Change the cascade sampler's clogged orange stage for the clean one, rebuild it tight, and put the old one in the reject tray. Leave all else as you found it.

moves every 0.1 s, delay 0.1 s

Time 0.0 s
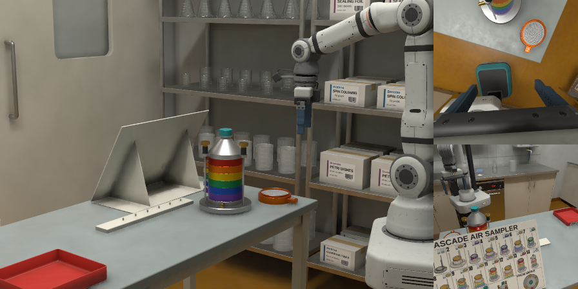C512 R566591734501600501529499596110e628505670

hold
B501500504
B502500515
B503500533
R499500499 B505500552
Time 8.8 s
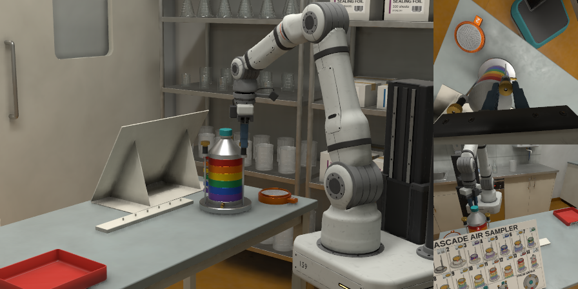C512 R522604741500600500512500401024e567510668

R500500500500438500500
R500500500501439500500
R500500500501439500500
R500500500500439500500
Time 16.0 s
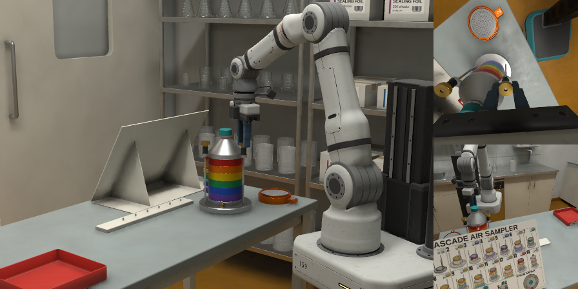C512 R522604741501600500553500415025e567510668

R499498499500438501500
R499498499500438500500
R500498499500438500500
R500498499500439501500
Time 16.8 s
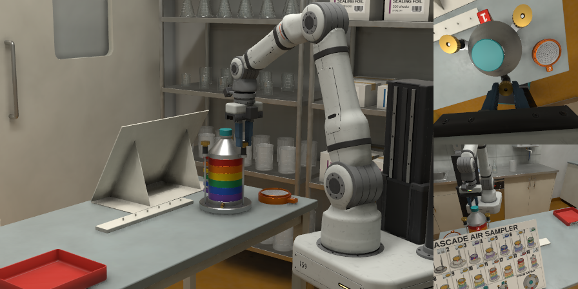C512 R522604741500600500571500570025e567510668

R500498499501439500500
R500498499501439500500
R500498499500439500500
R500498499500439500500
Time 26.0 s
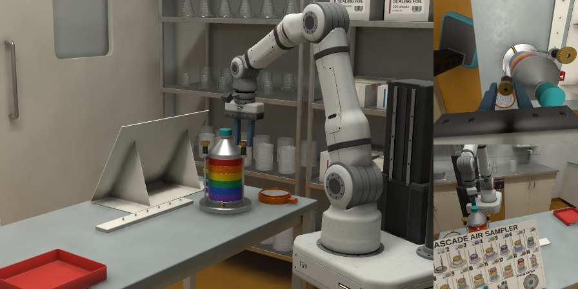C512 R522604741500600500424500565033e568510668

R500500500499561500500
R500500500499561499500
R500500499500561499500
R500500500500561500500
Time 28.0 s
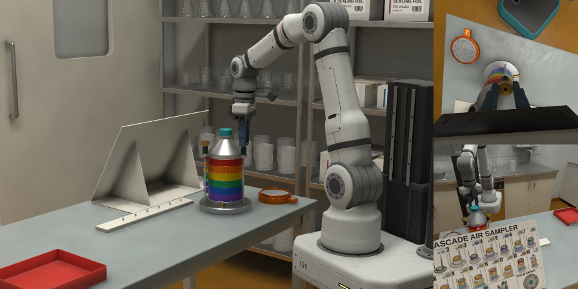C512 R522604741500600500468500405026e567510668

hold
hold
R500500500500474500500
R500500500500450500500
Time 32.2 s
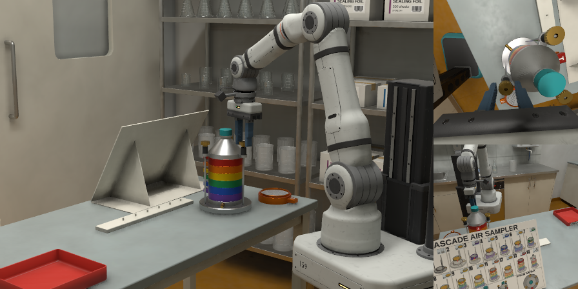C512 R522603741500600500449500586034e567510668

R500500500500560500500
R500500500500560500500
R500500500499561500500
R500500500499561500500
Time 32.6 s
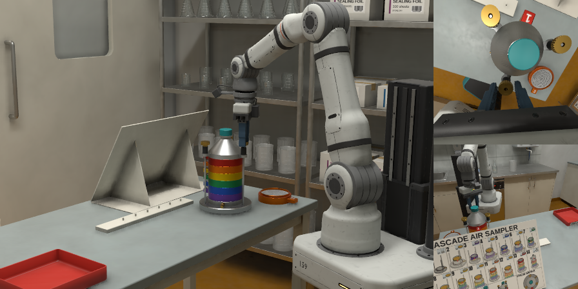C512 R522603741500600500535500594034e568510667

R500500500500561500500
R500500500500560499500
R500499499499560500500
R500500500499561500500
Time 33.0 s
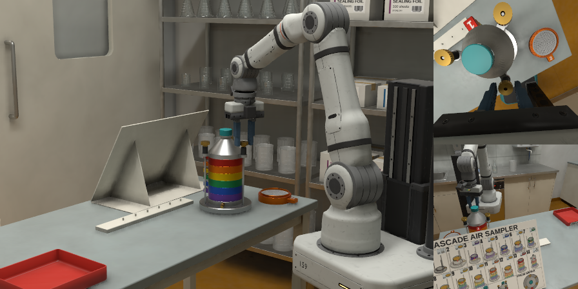C512 R522603741501600500595499532034e567510667

R500500500500561500500
R499500500500560500500
R500500500500560500500
R500500500500557500483
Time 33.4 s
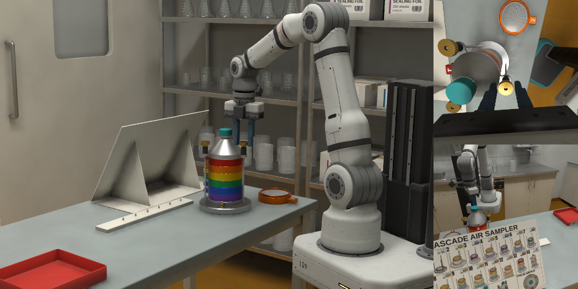C512 R521603741500600500584500446034e567510668

R500500500500536500500
R500499500500514500500
hold
hold
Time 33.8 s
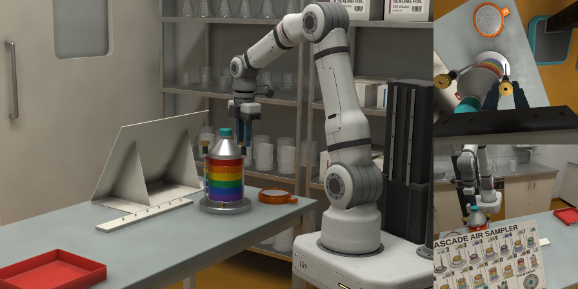C512 R522604741500600500553500415025e567510668

hold
R500499500500499500490
R500499500500495500500
R500499500500475500500
R500499500500453500500
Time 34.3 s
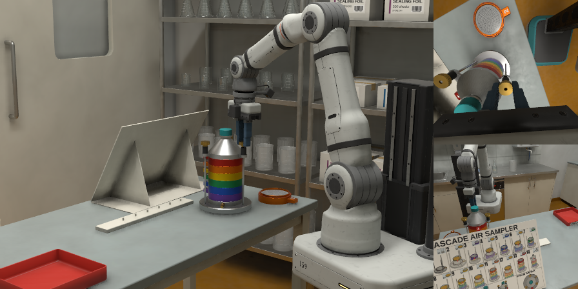C512 R522604741500600500556500417024e567510668

R500499500500442500500
R500499500500440500500
R500499500500439501500
R500499500500439501500
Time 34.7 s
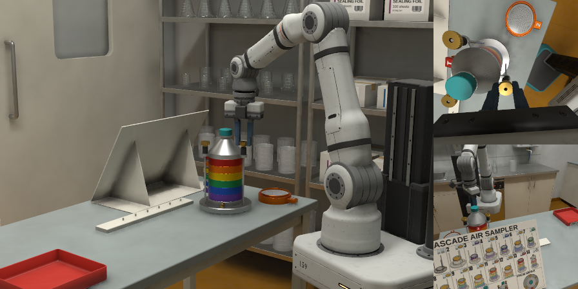C512 R522604741501600500598499479024e567510668

R500498500501439500500
R500498500501440501500
R500498500500440501500
R500498500500439500500
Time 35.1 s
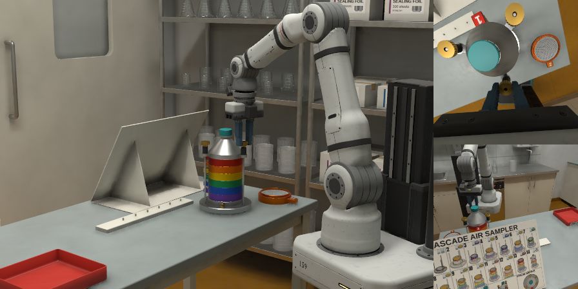C512 R522603741500600500578500563024e568510667

R499498500500439500500
R499498500500439500500
R499498500501439501500
R499498499501439501500
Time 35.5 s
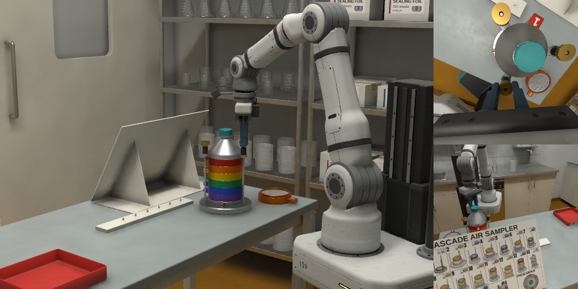C512 R522603741501600500499500600024e567510668

R499498499500440500500
R499497499500440501500
R499497499501439501500
R500497499501439501500
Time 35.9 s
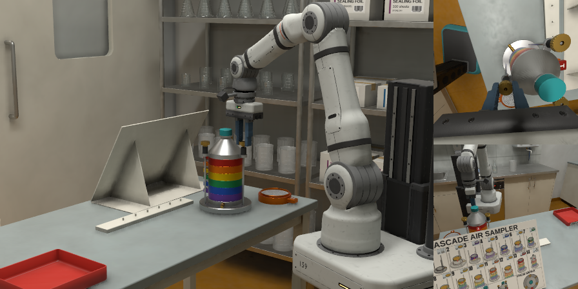C512 R522603741500600500422501563024e567510668

R500497499500439501500
R500497499500443501500
R500500500500464500500
R500500500500487500500
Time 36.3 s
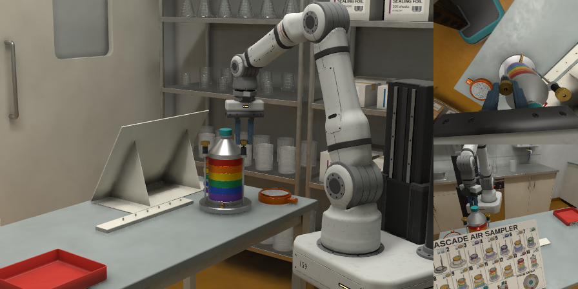C512 R522603741500600500402500480024e568509667

hold
hold
R500490499500501500500
R498483496500505500500
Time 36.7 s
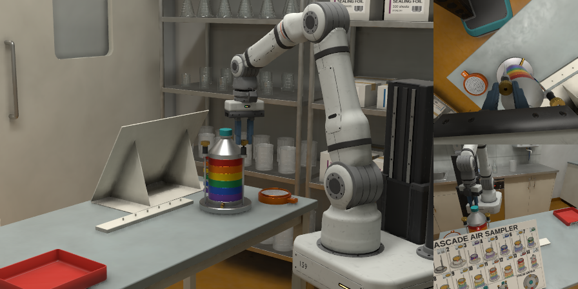C512 R522603741500600500405500469024e568509667

R494490487500521500500
R490504478500539500500
R489517474500549499500
R489524473499553500500
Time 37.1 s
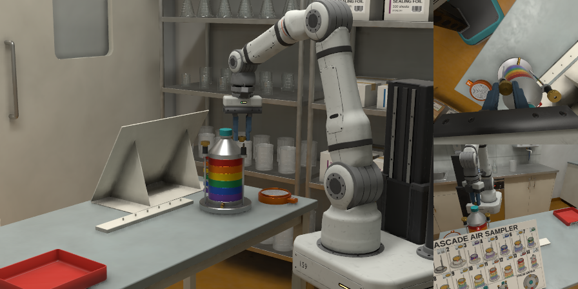C512 R519600736500600500400500499024e569508663

R489529475499554500500
R490531477499555500500
R491532478500555500500
R492533481500554500500
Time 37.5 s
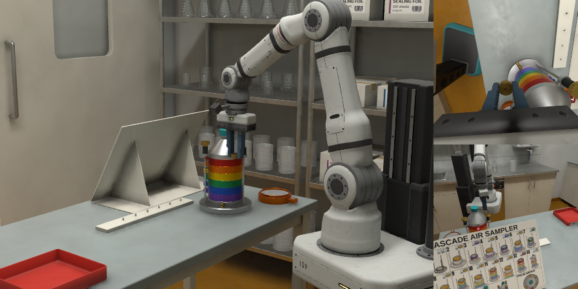C512 R515611725500600500428500570024e567508662

R493535484499554500500
R494536486499555500500
R495538488500555500500
R495539490500554500500
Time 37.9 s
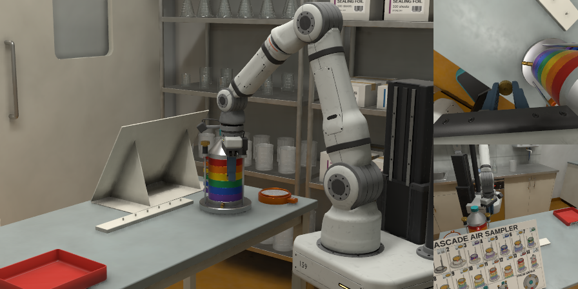C512 R512626718500600500500500600024e562510665

R497542493500550500500
R498544495500542500500
R499540497500526500500
R500532499500510500500
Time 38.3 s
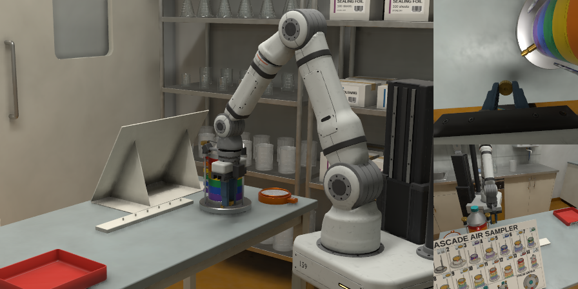C512 R510644714501600500566500575024e553515672

R500521500
R500513500
R500506500
hold
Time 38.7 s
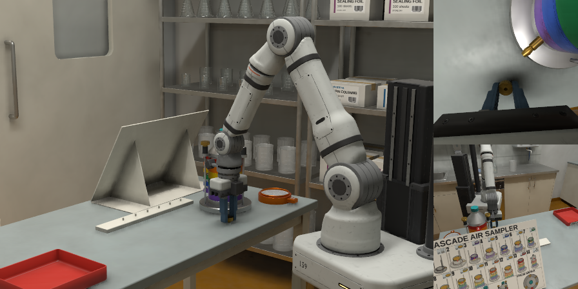C512 R510655714500600500572500569024e547519677

R500502500500500500500
hold
R500500500
hold
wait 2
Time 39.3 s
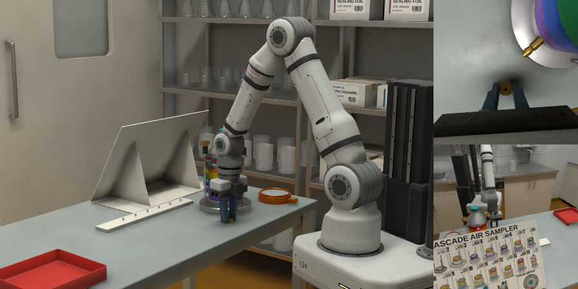C512 R510655714500600500572500569024e547519677

R500500500500500500512
hold
hold
hold
R500499500
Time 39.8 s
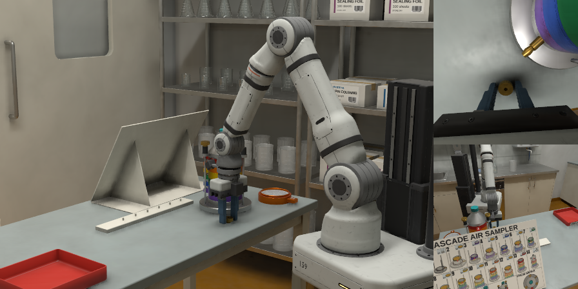C512 R510655714500600500572500569036e547519677

R500491500
R500480500500501500500
R498463505500511500500
R495450510500524500504
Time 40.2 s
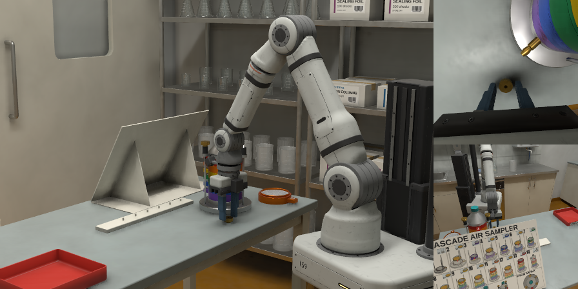C512 R510651714500600500573500569036e550517675

R493442516500537500500
R492441519499547500500
R490441521499551500500
R490441522500552500500
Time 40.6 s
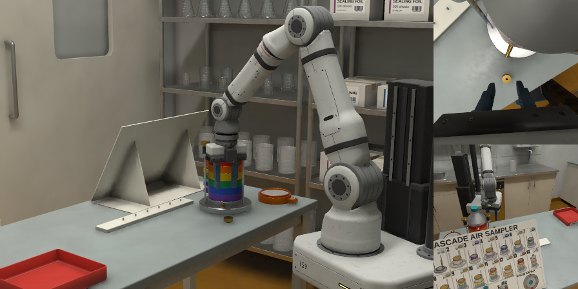C512 R507628720500600500597500525040e559512667

R490441523500553500500
R491442525499554500500
R491446531499556500500
R492451537500558499500
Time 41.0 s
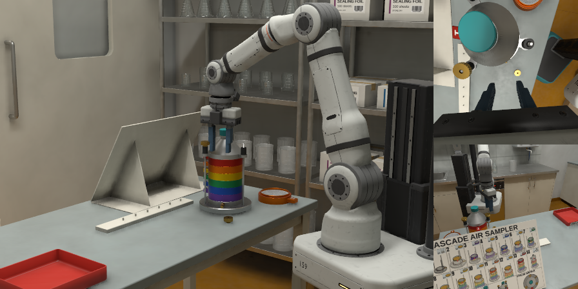C512 R503603730500600500587500450040e562510665

R494461545500559499500
R496473552500558500500
R501489557500558500500
R507503557500558500500
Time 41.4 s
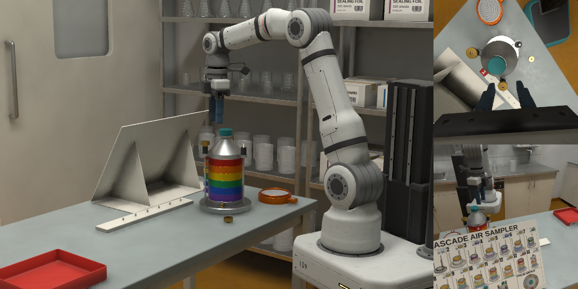C512 R501585748500600500519500402040e558514675

R516517546500556500500
R524526531500552500500
R522527516500537500500
R514524506501520500500
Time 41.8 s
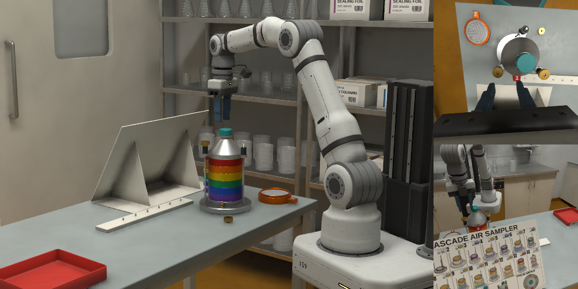C512 R507591767500600499442500419040e556521688

R505515501501508500500
R502505499
hold
hold
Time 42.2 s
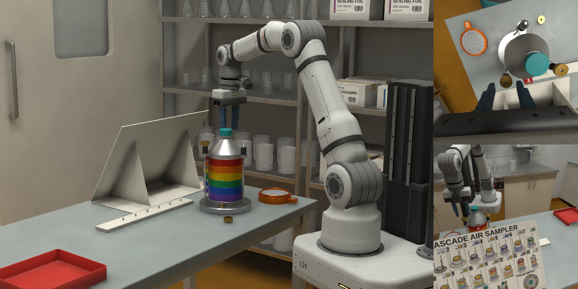C512 R511597768500600500428500431040e557521689

R499507500500500500496
R499515500
R499518500
R500515499
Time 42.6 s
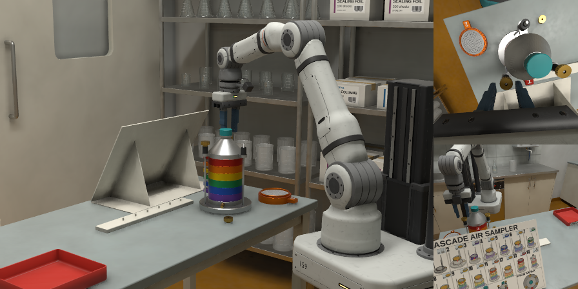C512 R511600768500600500428500431036e556521689

R500508500
hold
hold
R500499499500500500464
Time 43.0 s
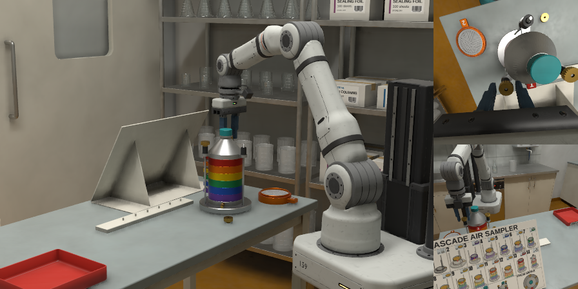C512 R511604768500600500428500431036e556522690

hold
R500500500
hold
hold
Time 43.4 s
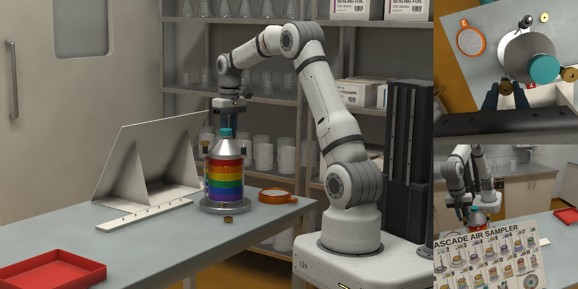C512 R511604768500600500428500431026e556522690

hold
R500500501500475500500
R500500501500450500500
R500500500501439500500
R501500500501438500500
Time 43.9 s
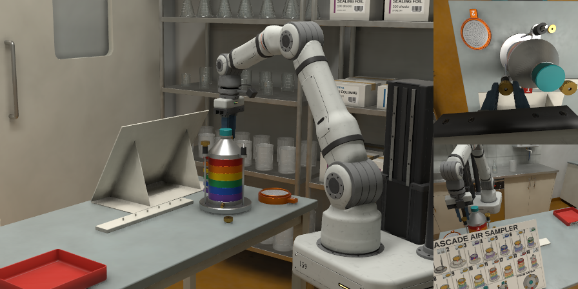C512 R511604768500600500455500411026e556522690

R501500500501439500500
R501500500501439500500
R501500500501439500500
R501500500501439500500
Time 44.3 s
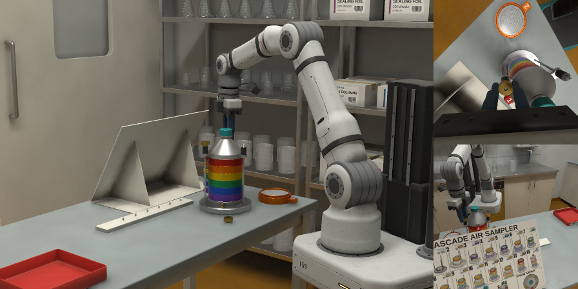C512 R511604768500600500542500409026e556522690

R501500500501439500500
R501500500501439500500
R501500500501439500500
R501500500500439501500
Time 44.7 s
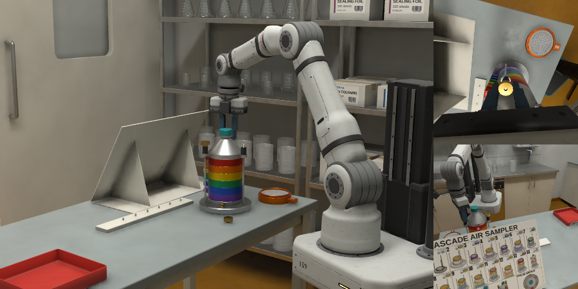C512 R511604768500600500597500476026e556522690

R501500500500439500500
R501500500500440500500
R501500500500440500500
R501500500501439500500
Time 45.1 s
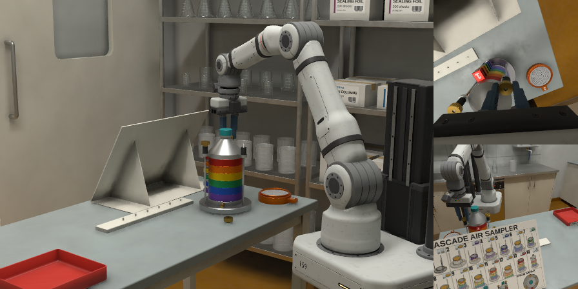C512 R511604768500600500580500560026e556522690

R501500500501439501500
R501500500500439500500
R501500500501439500500
R501500500501439500500
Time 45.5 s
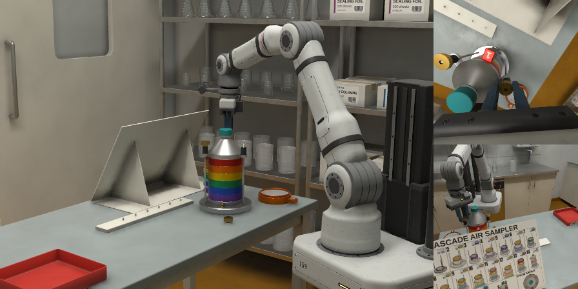C512 R511604768500600500503500600026e556522690

R501500500501440500500
R501500500501440500500
R501500500501439500500
R501500500501439500500
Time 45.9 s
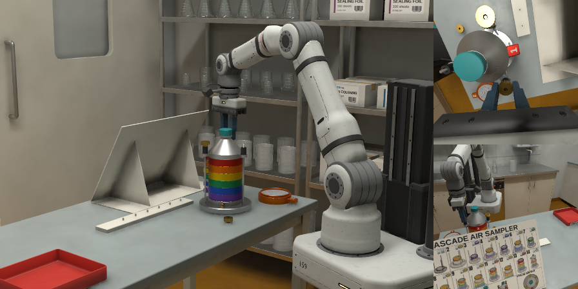C512 R511604768500600500425500566026e556522690

R501500500501439501500
R501500500501443501510
R501500500500464500507
R501500500500487500500
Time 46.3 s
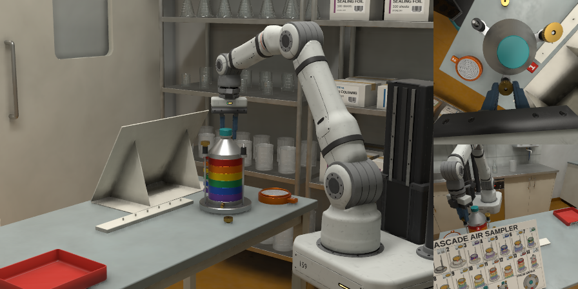C512 R511604768500600500401500484026e556522690

hold
hold
hold
hold
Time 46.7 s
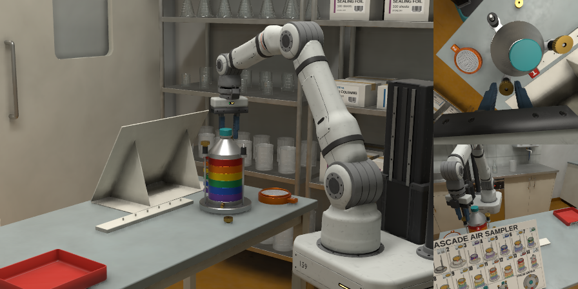C512 R511604768500600500404500473033e556522690

R500500500500525500500
R500500500500549500500
R500500500500560500500
R499499500499561500500
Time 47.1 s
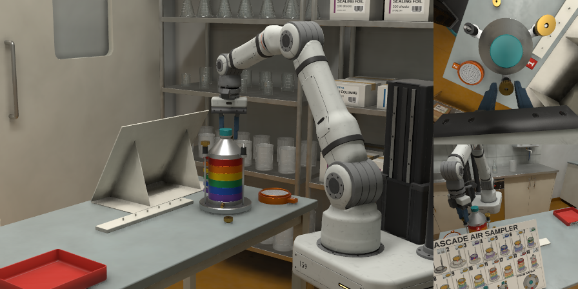C512 R511604768500600500402500518033e556522690

R499499500499561500500
R500500500500561500500
R500500500500561500500
R500500499499561500500
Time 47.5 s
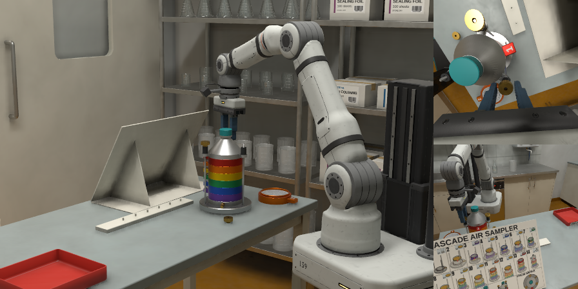C512 R511604768500600500453500588033e556522690

R500500500499561500500
R500500500499561499500
R500500500499560499500
R500500500500560500500
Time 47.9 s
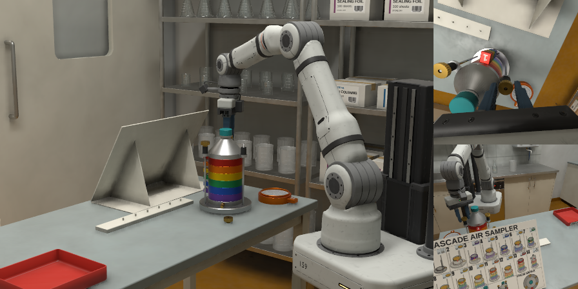C512 R511604768500600500540500592033e556522690

R500500500500561500500
R500499499499561500500
R499500500499561500500
R500500500500561500500
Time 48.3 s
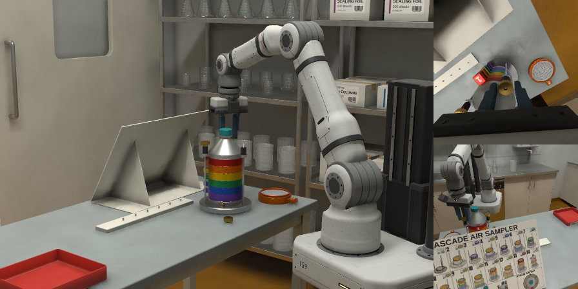C512 R511604768500600500596500527033e556522690

R500500500500561500500
R500500500499561500500
R500500500499561500500
R500500500500561500500
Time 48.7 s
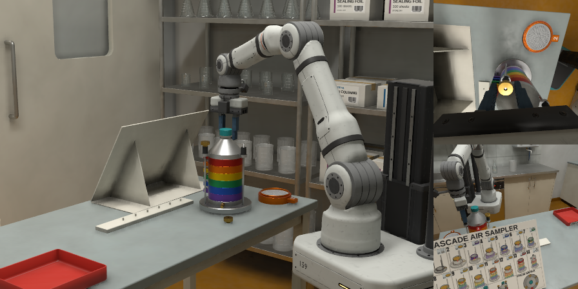C512 R511604768500600500581500441033e556522690

R500499499500561500500
R499500499499561500500
R500500500499561500500
R500500500500557499483
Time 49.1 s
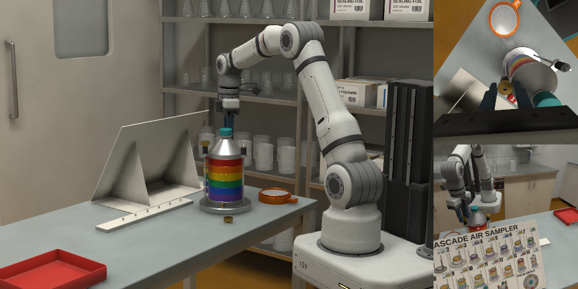C512 R510604768500600500505500400033e556522690

R500499500500536499500
R500500500500513500500
hold
hold
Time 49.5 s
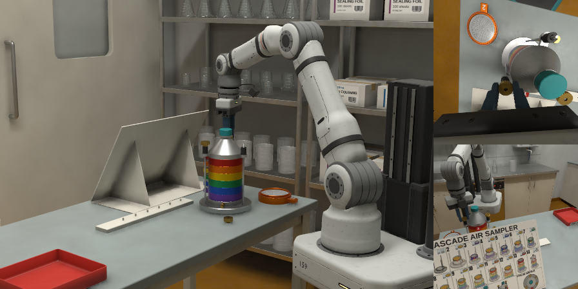C512 R511604768500600500462500407026e556522690

hold
R499500499500475500500
R499500499500450500500
R499500499500440501500
R499500499500439501500
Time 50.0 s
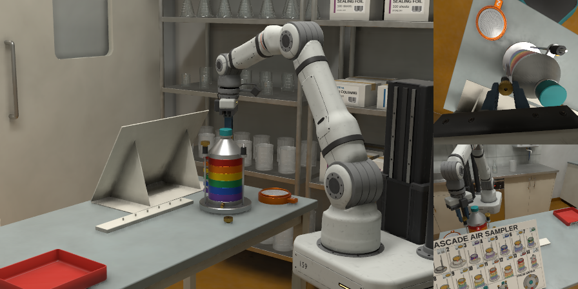C512 R511604768500600500496500400026e556522690

R499500499500439500500
R499500499501438500500
R499500499500438501500
R500500499500438501500
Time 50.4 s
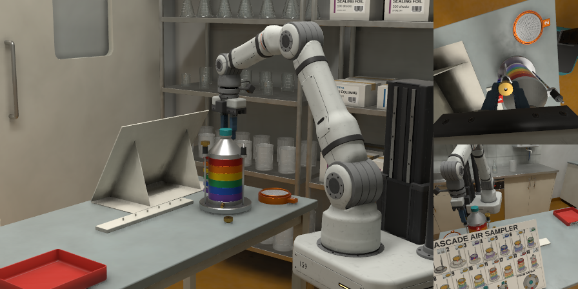C512 R511604768500600500575500434026e556522690

R500500499500439500500
R500500499501439500500
R500500499501439501500
R500500499500438500500
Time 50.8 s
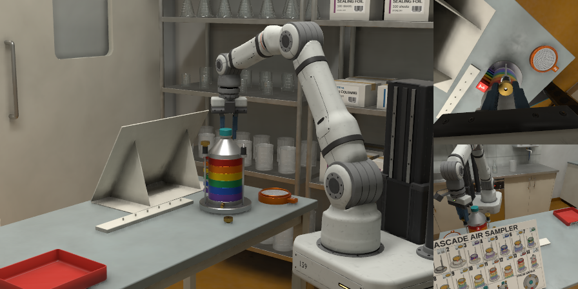C512 R511604768500600500598500518026e556522690

R500500499500438500500
R500500499500439500500
R500500499500439500500
R500500499500439500500
